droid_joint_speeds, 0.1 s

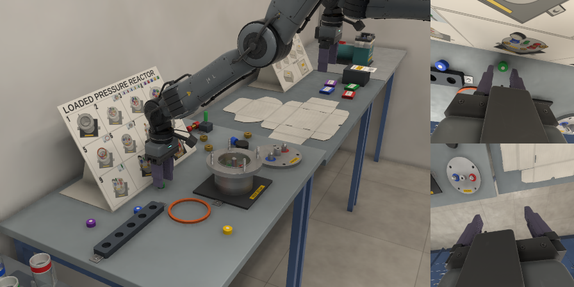R joints -40 12 -7 138 31 -98 -18, 200 -270 1100, 0 0 -100, 0 -100 0, 94. L joints 25 0 -5 34 -4 -58 6, 500 230 848, 0 1 -100, -2 -100 -1, 38. Torso joints 726. Base. Camera -163 1182 1510, 42 -80 -43, -88 -47 1

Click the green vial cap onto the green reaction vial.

[0.00, 0.00, 0.00, 0.00, 0.00, 0.00, 0.00, 0.00, 0.12, -0.02, 0.00, -0.25, 0.02, 0.13, -0.01, 0.59, 0.000, 0.000, 0.000, 0.00]
